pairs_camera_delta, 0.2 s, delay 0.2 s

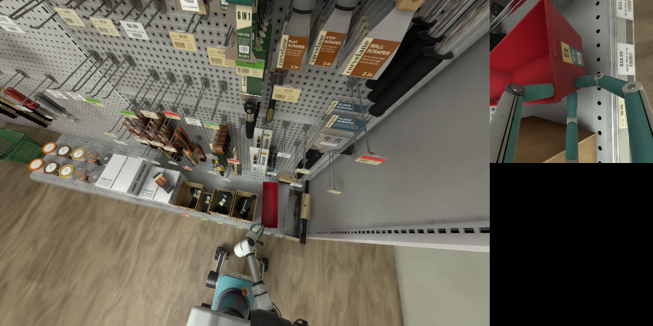R 136 476 1250, 53 -19 82, -55 66 51, 3, tips 0 0 197, 11 6 198, -9 6 198. Base. Head 12 66. Camera 1549, 0 -40 -92

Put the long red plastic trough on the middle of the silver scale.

position x=-5 y=-8 z=-79 rotation rx=+1.2 ry=+1.1 rz=+1.5 grip=+15 thumb thumb_x=+0 thumb_y=+15 thumb_z=-6 index index_x=-26 index_y=-12 index_z=-12 middle middle_x=+22 middle_y=-14 middle_z=-11 | base forward=+0 left=+0 turn_left=+0.0
